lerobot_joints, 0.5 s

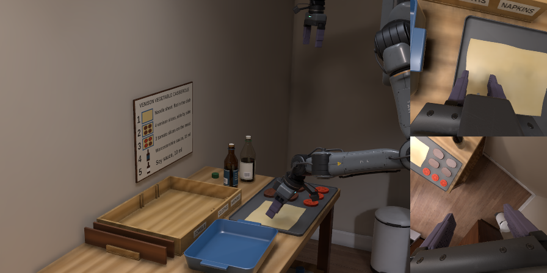R joints 153 44 -136 111 -76 37 -80, 446 -300 565, 6 2 -100, 71 -70 3, 94. L joints -25 18 2 106 -19 -50 28, 377 314 50, 48 -1 -88, -2 -100 0, 40. Torso joints 730. Base. Camera -176 1927 790, 43 -86 -27, -89 -45 0
{"right_j1.pos": 153.1, "right_j2.pos": 44.2, "right_j3.pos": -136.4, "right_j4.pos": 111.3, "right_j5.pos": -75.7, "right_j6.pos": 37.2, "right_j7.pos": -80.3, "right_grip.pos": 100, "left_j1.pos": -25.0, "left_j2.pos": 18.1, "left_j3.pos": 1.6, "left_j4.pos": 106.0, "left_j5.pos": -19.4, "left_j6.pos": -49.6, "left_j7.pos": 27.9, "left_grip.pos": 42, "t1.pos": 729.8, "forward.pos": 0.0, "left.pos": 0.0, "turn_left.pos": 0.0}

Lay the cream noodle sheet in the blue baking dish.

{"right_j1.pos": 153.1, "right_j2.pos": 44.2, "right_j3.pos": -136.4, "right_j4.pos": 111.3, "right_j5.pos": -75.6, "right_j6.pos": 37.2, "right_j7.pos": -80.3, "right_grip.pos": 100, "left_j1.pos": -20.6, "left_j2.pos": 17.8, "left_j3.pos": -0.7, "left_j4.pos": 99.4, "left_j5.pos": -17.0, "left_j6.pos": -47.4, "left_j7.pos": 25.9, "left_grip.pos": 42, "t1.pos": 729.9, "forward.pos": 0.1, "left.pos": 0.0, "turn_left.pos": 0.0}
